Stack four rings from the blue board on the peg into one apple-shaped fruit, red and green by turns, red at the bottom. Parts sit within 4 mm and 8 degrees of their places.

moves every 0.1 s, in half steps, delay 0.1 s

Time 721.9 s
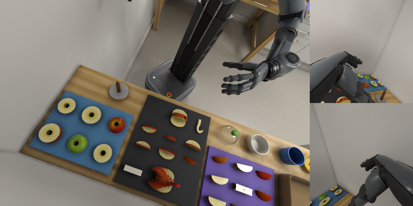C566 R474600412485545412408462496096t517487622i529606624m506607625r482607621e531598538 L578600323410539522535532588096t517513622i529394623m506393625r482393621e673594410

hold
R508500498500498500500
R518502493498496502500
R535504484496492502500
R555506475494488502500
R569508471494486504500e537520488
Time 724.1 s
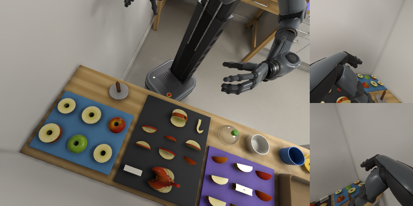C566 R502603399503537407412456480096t517487622i529606623m506607625r482607621e552607531 L578600323410539522535532588096t517513622i529394623m506393625r484411622e673594409

Lr501522458
Lr500504480
Lr500501493
Lr500499495
B504500500
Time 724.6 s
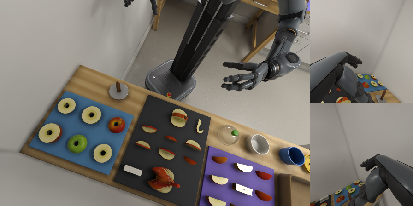C566 R502603399503537407412456480096t517487622i529606623m506607625r482607621e552607531 L578600323410539522535532588096t517513622i529394623m506393625r487461570e673594409

B516500500
B531500501
B544500501
B553500502
B558500502
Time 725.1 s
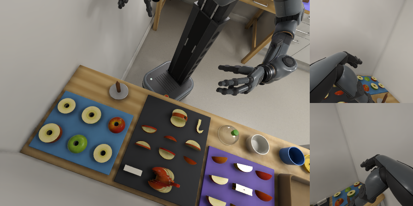C566 R494603393503537407413456480096t517487622i529606623m506607625r482607621e543607523 L570599316410538522535532588096t517513622i529394623m506393625r487459567e664594402

B558500502
B553500501
B545500501
B533500501
B518500501
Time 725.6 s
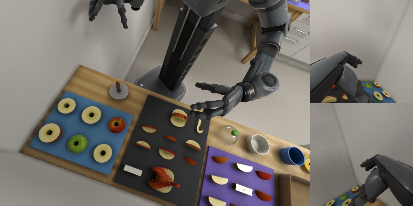C566 R471604372503537407413456479096t517487622i529606623m506607625r482607621e520607504 L547600296410539521535531588096t517513622i529394623m506393625r487459567e642594384

hold
hold
hold
hold
hold
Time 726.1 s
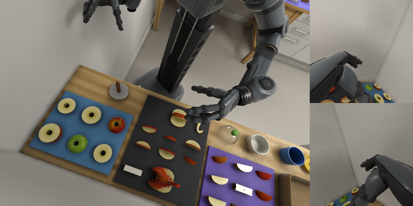C566 R469603370503537407413456479096t517487622i529606623m506607625r482607621e516607501 L545599295410538521534532588096t517513622i529394623m506393625r487459567e639594381

hold
L500498496498498502500
L497494488496496506500e494510492
L489490472495492512500e487520485
L478488455493486518500e479532477
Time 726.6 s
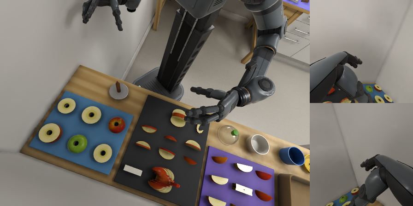C566 R468603370503537407413456479096t517487622i529606623m506607625r482607621e516607501 L544599293409537519533533589096t517513622i529394623m506393625r487459567e638595381

L471490437491480520500e469542471
L465494428491476522500e458550464
L454502422495474522500e448554456
L442514417501472518500e438556451
L424530417507472512500e427556445
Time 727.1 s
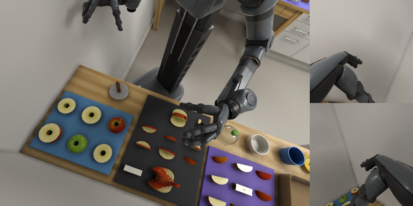C566 R468603370503537407413456479096t517487622i529606623m506607625r482607621e516607501 L535596275402520501509543590096t517513622i529394623m506393625r487459567e629607372

L400544425514476505500e417552442
L373558440520484497500e409546438
L348564463521496487500e403538434
L328568494523508477500e399528435
L315562525521520471500e397518439
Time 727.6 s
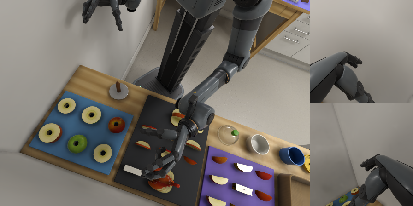C566 R468603370503537407413456479096t517487622i529606623m506607625r482607621e516607501 L505608257403519488494532595096t517513622i529394623m506393625r487459567e606620355

L310554557516532465500e397508443
L318542585512542463500e401498447
L335530604506548464500e408490450
L357518611501550468500e416486458
L387510609495548472500e428484463
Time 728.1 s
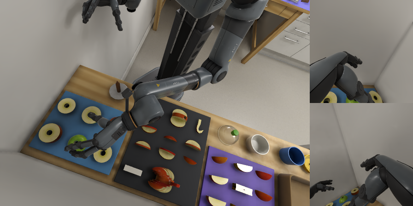C566 R468603370503537407413456479096t517487622i529606623m506607625r482607621e516607501 L458623275414547520530517594096t517513622i529394623m506393625r487459567e579621340

L413504600493544476500e441482471
L438502583493538480500e451482476
L457500564495530486500e463486484
L476500539498518492500
L491498518498508496500
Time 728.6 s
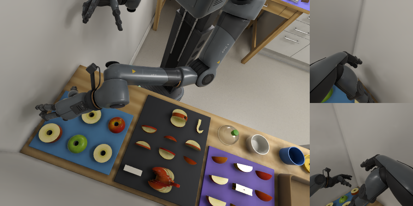C566 R468603370503537407413456479096t517487622i529606623m506607625r482607621e516607501 L436625301438564546566511574096t517513622i529394623m506393625r487459567e563617333

L498498504
hold
hold
L500514500
L500528500t500497501i500502501m500503500
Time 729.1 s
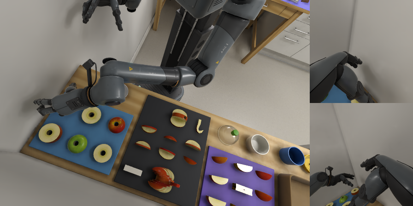C566 R468603370503537407413456479096t517487622i529606623m506607625r482607621e516607501 L435625302440565546568511573096t517513622i529394623m506393625r487459567e563616333

L500550500t500495501i500504501m500505500
L500566500t500493501i499507501m500507500
L500574500500502502500t500492501i499506501
L500570500i500505500m500505500
L502554500i500501500m500501500
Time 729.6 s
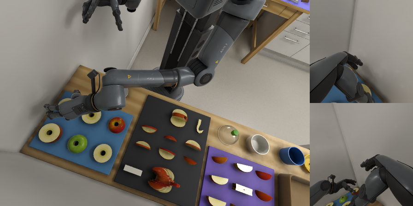C566 R468603370503537407413456479096t517487622i529606623m506607625r482607621e516607501 L435641302440565547568511572086t517504624i528402625m506400625r487459567e564618335

L502536502t500494501i500502500m500503500r500500499
L500518500t500499500i500499500m500501500r500501500
Lt500496500i500502500m500503500r500500499
Lt500502500i500501500r500500501
Lt500502500m500501500
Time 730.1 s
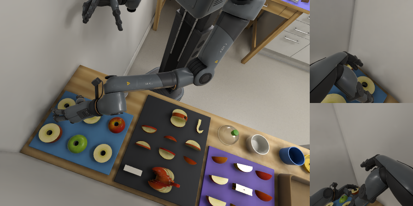C566 R468603370503537407413456479096t517487622i529606623m506607625r482607621e516607501 L435648302440565547568511572078t517499624i528404625m506404625r487460566e563618335

hold
hold
L502498500
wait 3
L494508502
L486518507502500500500
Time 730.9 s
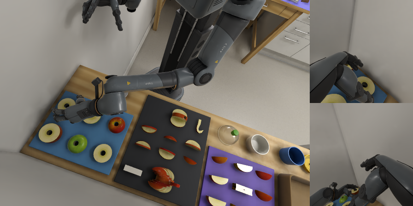C566 R468603370503537407413456479096t517487622i529606623m506607625r482607621e516607501 L436647302440565547568511572080t517501624i528405625m506405625r487460567e564618335

L478528509502498500500
L476536509t500499500i500502500m500503500
L484534509t500493500i499507500m500508500
L492526504500500498500t500490500i499511500m500512500
L498514502t500491500i499511500m500512500
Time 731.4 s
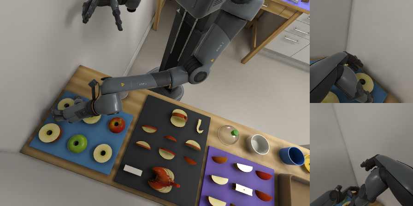C566 R468603370503537407413456479096t517487622i529606623m506607625r482607621e516607501 L431655304440564547568511573075t517499624i528408625m506408625r487460567e558617336

Lt500491500i500504500m500499500
L502502500t500499500i500497500m500501500r500500499
Lt499496500i500498500m500503499r500500497
Lt499495500i500501500m500507499
Lt499494500r500500497
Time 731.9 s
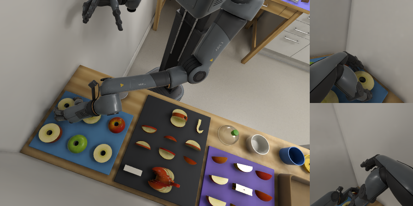C566 R468603370503537407413456479096t517487622i529606623m506607625r482607621e516607501 L431656304440565547568510573063t518493624i527414625m506412625r487460566e558617337

Lt499491500i500504500m500508500r500500497
L500502500r500500497
Li500503499m500508499r500500497
Lt500491500i500502500m500509499r500500497
Lt499491499
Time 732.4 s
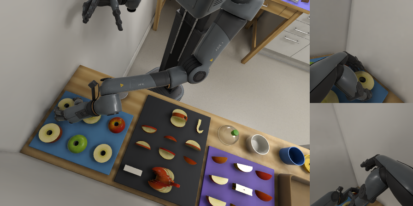C566 R468603370503537407413456479096t517487622i529606623m506607625r482607621e516607501 L431656304440565547568510573059t517491624i527419625m506414625r487459561e558617337

Li500501500m500509499r500499497
hold
hold
L502494500r500499499
L508482502
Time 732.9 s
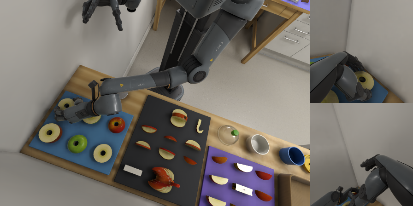C566 R468603370503537407413456479096t517487622i529606623m506607625r482607621e516607501 L431657304440565547568510573057t517491624i527421625m506414625r487458557e558617337

L520464505
L535446510500496502500
L551436520500492500500
L563434525500488500500
L572440531500486500500e570520541
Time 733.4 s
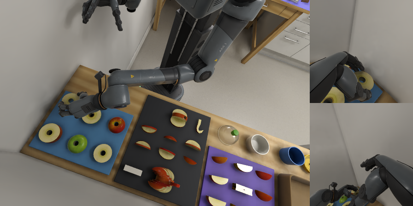C566 R468603370503537407413456479096t517487622i529606623m506607625r482607621e516607501 L440644307438565544565510576057t516491624i527421625m506414625r486458557e566621341

L576446535500484500500e572516545
L578452536500482500500e572512549
L580456538500480500500e573506553
L582462542500482500500t501491500r500499500
L584470544500484500500e573494565
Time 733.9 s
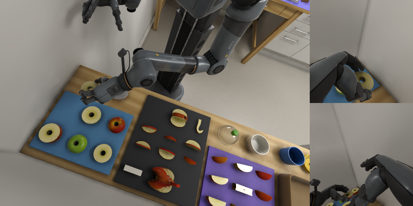C566 R468603370503537407413456479096t517487622i529606623m506607625r482607621e516607501 L461631316431565532551511586057t516491624i527421625m506414625r486458557e585625355

L580480544500486500500e579486552
L574492545500490500500t501489500i500502500m500511499e577482552
L562502537e562480551
L543508528502498500500e544482538
L523508517e527488521
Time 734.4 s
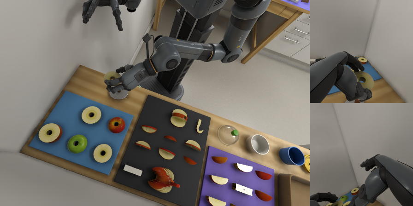C566 R468603370503537407413456479096t517487622i529606623m506607625r482607621e516607501 L480628327429565526542511590056t517491624i526422625m506415625r486457557e604621371

Le510496508
L500502502500502500500
hold
hold
L504500504
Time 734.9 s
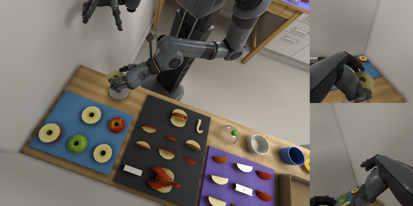C566 R468603370503537407413456479096t517487622i529606623m506607625r482607621e516607501 L482629328429565526542510590056t517491624i526422625m506415625r486457557e608620374

L506504508
L504516508
L502528504
L500540500
L500550498
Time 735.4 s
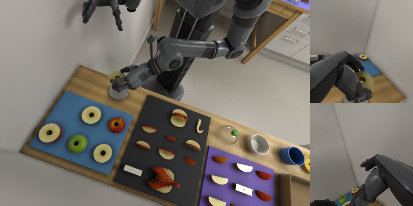C566 R468603370503537407413456479096t517487622i529606623m506607625r482607621e516607501 L483634329429565526542510590056t517491624i526422625m506415625r486457557e609619376

L500556500
L500560500
L500562500
L502560500e500500500
L502548500e504500490
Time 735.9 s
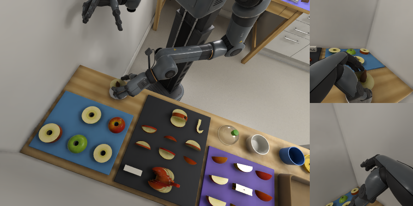C566 R468603370503537407413456479096t517487622i529606623m506607625r482607621e516607501 L483649329429565526542510590056t518491624i526422625m506415625r486457557e608619378

L502536500t499492499m500508499e502502494
L502520500t500498500m500503500e500502500
L502508500t500501500i500499500m500499500e500500502
Lt500501500i500498500m500499500e500498502
Lt500502500i500497500m500499500
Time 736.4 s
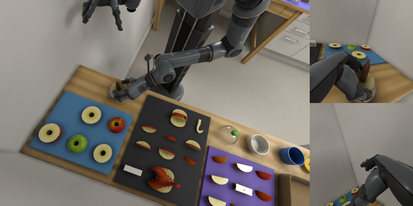C566 R468603370503537407413456479096t517487622i529606623m506607625r482607621e516607501 L483656329429565526542510590057t518491624i526422625m506413625r486457557e608619377

Lt500503500i500497500m500498500
Lt500506500i501493500m500495500r500501501
Lt499508500i501487500m500492499r500501505
Lr500501505
Lm500498500r500501505
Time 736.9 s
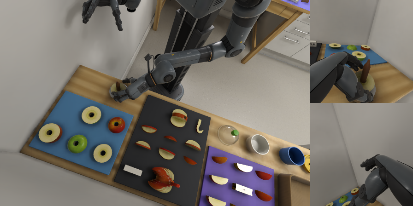C566 R468603370503537407413456479096t517487622i529606623m506607625r482607621e517607501 L483655329429565526542510590074t517499624i527410625m506406625r487458560e608619378

L500498500i500498500m500501500r500501505
Li500499500r500501504
Lr500501503
hold
hold
L498482502
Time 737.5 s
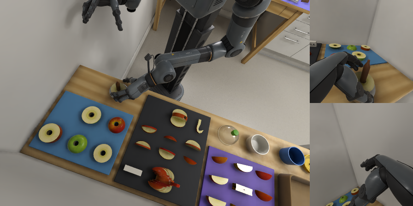C566 R468603370503537407413456479096t517487622i529606623m506607625r482607621e517607501 L483655329429565526542510590078t517501624i528406625m506406625r487460566e608619378

L494462502
L490436498
L484416493t500501500i500498500m500498500e495506470
L473408479e482512451
L464418460t500503500i500497500m500497500e465516434
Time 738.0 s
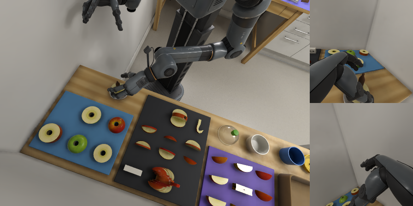C566 R468603370503537407413456479096t517487622i529606623m506607625r482607621e516607501 L481642329429565526542510590079t517501624i528406625m506406625r487460566e608620374

L457454434e454516424
L452494416t500503500i500497500m500497500e450512422
L456528410e455506430
L462548414e459500442
L468560421498498502500e464498454
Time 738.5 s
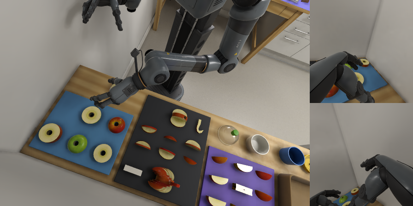C566 R468603370503537407413456479096t517487622i529606623m506607625r482607621e516607501 L469634311429565526542510590088t517506624i528401625m506401625r487460566e596623355

L473562431e466498464
L482554451
L491538468
L497520486
L500508496
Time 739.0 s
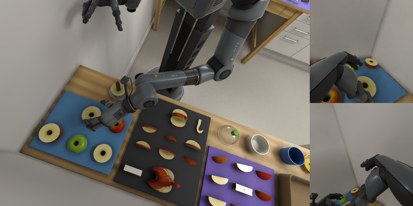C566 R468603370503537407413456479096t517487622i529606623m506607625r482607621e516607501 L463647295428565526542511590088t517506624i528401625m506401625r487460566e588622346

hold
hold
hold
hold
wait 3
L492510504
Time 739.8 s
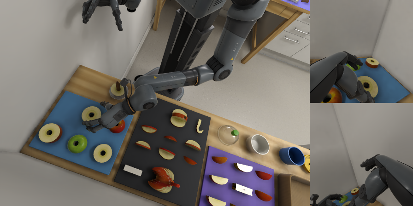C566 R468603370503537407413456479096t517487622i529606623m506607625r482607621e516607501 L463648294428565525542511590088t517506624i528401625m506401625r487460566e588622346

L484518507
L476526507
L474532507t500498500i500503500m500503500
L482532507t500493500i499508500m500508500
L492526504t500489500i499512500m500512500
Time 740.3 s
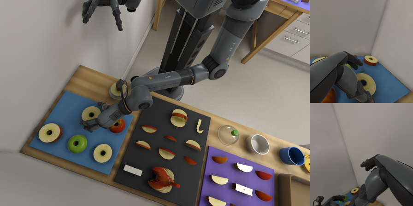C566 R468603370503537407413456479096t517487622i529606623m506607625r482607621e516607501 L458654296428565525542511590087t517505624i528402625m506402625r487460566e583623348

L498514500t500490499i499511500m500511500
L500504500t500495500i500505500m500501500
Lt499500500i500499500m500501500
Lt500496501i501500500m500503500r500500499
Lt500492500i500503500m500506499r500500497
Lt500490500i500504500
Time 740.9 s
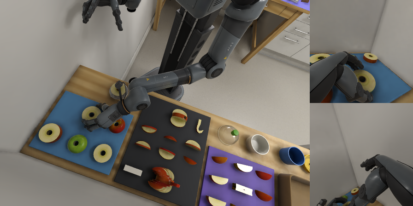C566 R468603370503537407413456479096t517487622i529606623m506607625r482607621e516607501 L457657296428565525542511590069t517497624i527414625m506409625r487460566e581624349

L500498500t500490500i500504500m500507499r500500497
L504484504t500490500i500504500m500509500r500500497
L508464510m500510500r500500497
L517440523i500503500m500511500r500500497
L530424539
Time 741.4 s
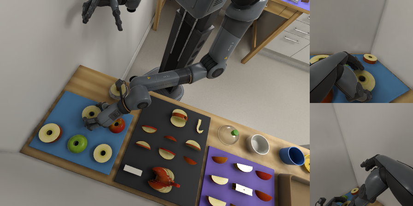C566 R468603370503537407413456479096t517487622i529606623m506607625r482607621e516607501 L458652298428565525542511590062t517494624i527420625m506410625r487460561e584624350

L538418552t500490500m500510499r500499497
L545422562e551496526
L551432570e556494533
L555442574r500499499e556492547
L558460575
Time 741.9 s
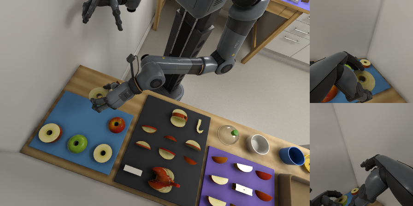C566 R468603370503537407413456479096t517487622i529606623m506607625r482607621e516607501 L469634312428565525541511590061t517494624i526421625m506411625r487459558e595623357

L557478573
L547496558
L530506539
L513506517
hold
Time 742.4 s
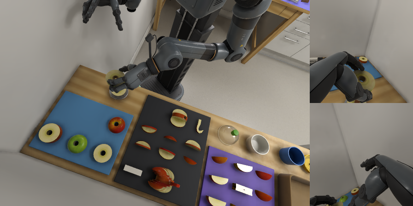C566 R468603370503537407413456479096t517487622i529606623m506607625r482607621e516607501 L482629328428565525541511590061t517494624i526421625m506411625r487458557e608620372

L500502500
hold
hold
L502500504
L502504506
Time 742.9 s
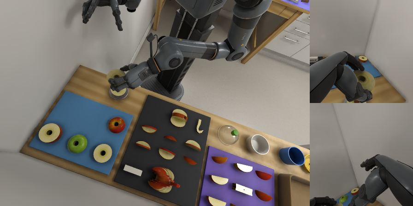C566 R468603370503537407413456479096t517487622i529606623m506607625r482607621e516607501 L482629329428565525542511590061t517494624i526421625m506411625r487458557e609619373

L502518504
L502532502
L502544500
L500554500
L500560500
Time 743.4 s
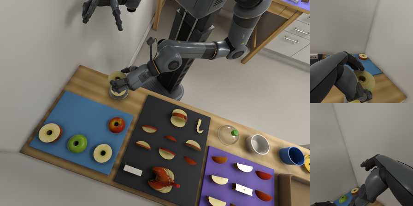C566 R468603370503537407413456479096t517487622i529606623m506607625r482607621e516607501 L483636330428565526542511590061t517494624i526421625m506411625r487458557e610619375

L500562500
L502556500
L504542500t500494500m500508499
L504522500t500498500m500503500
L504510500t500501500i500499500m500499500
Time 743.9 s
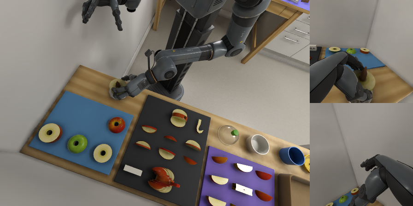C566 R468603370503537407413456479096t517487622i529606623m506607625r482607621e516607501 L482650330428564526542511590061t518493624i526421625m506410625r487458557e608619378

Li500498500m500499500
Lt499502500i500497500m500499500
Lt500503500i500497500m500498500
Lt499506500i501493500m500495500r500501501
Lt499511500i502483500m500489500r500501505
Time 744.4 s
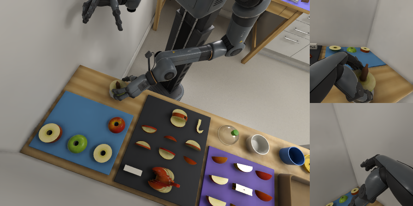C566 R468603370503537407413456479096t517487622i529606623m506607625r482607621e516607501 L483652330428565526542511590066t518496624i527419625m506407625r487458557e608619379

Lt499508500m500492500r500501505
Lt500503499m500498499r500501506
L496492500i500498500m500503500r500501505
L492478500m500504500
L484458499m500502500r500500502e493506482
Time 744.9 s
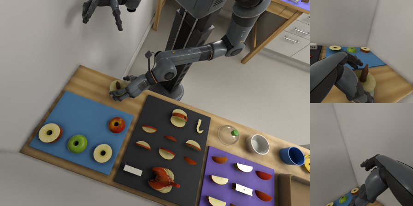C566 R468603370503537407413456479096t517487622i529606623m506607625r482607621e516607501 L483651330428565526542511590087t517504624i528402625m506400625r487460564e608619379

L472440493e483510469
L457434478
L442440461
L431456447
L427474439502500500500
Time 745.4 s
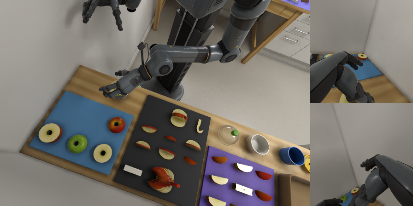C566 R468603370503537407413456479096t517487622i529606623m506607625r482607621e516607501 L473637325428565525542511590086t517504623i528402625m506402625r487460566e601623369

L429490433
L431500429500500502500
L433510427
L435518427500500502500e437490437
L435524427t500501501i500499500m500499500
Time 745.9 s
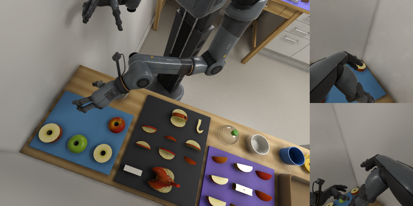C566 R468603370503537407413456479096t517487622i529606623m506607625r482607621e517607501 L454634307428564526542510590086t517504623i528402625m506402625r487460566e581625352

L436528425
L439534427500500502500
L441538429
L445540430
L449540436
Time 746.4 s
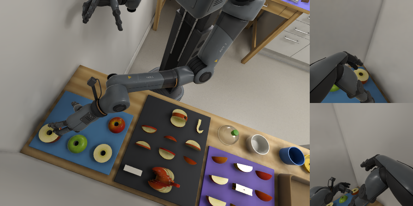C566 R468603370503537407413456479096t517487622i529606623m506607625r482607621e516607501 L436641287427563527543510590088t517506624i528401625m506401625r487460566e563619337

L460538448
L472530461
L487520479
L496508492
hold
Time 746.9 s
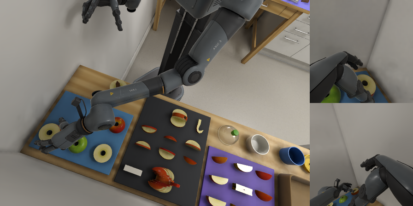C566 R468603370503537407413456479096t517487622i529606623m506607625r482607621e516607501 L427649275427563527542510590088t517505624i528401625m506401625r487460566e549610330

hold
hold
L492508500
L484516501
L478524503500500502500
